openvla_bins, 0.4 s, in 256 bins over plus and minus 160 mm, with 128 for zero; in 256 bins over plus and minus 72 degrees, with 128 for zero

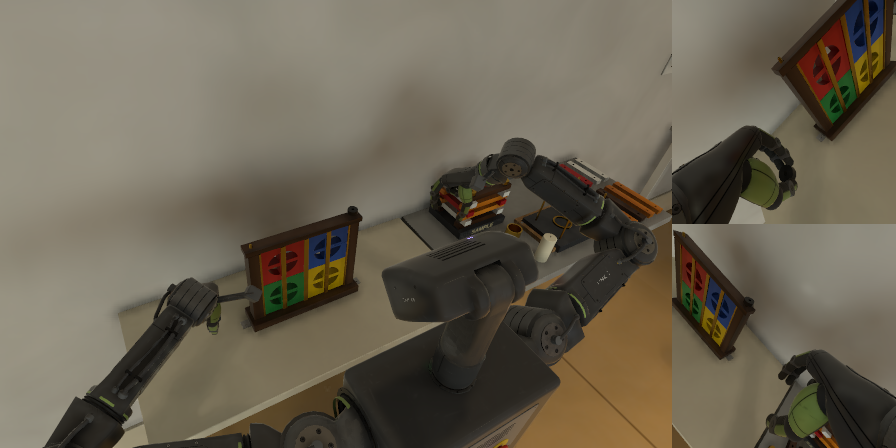R 272 -35 1088, -6 75 66, -69 -51 51, 50, tips 15 14 125, 24 79 125, 7 79 125, -10 41 66, -21 39 60. L -260 209 954, -4 76 65, 26 64 -72, 17, tips 15 -29 124, 23 -60 125, 6 -62 125, -10 -42 56, -22 -41 51. Base. Camera 1736, 5 -75 -66

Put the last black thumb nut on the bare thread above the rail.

128 128 128 128 128 128 132 128 128 128 128 128 128 128 128 128 128 128 128 128 128 128 147 59 127 129 120 120 6 128 128 128 128 128 128 128 128 128 128 126 127 128 128 128 128 128 128
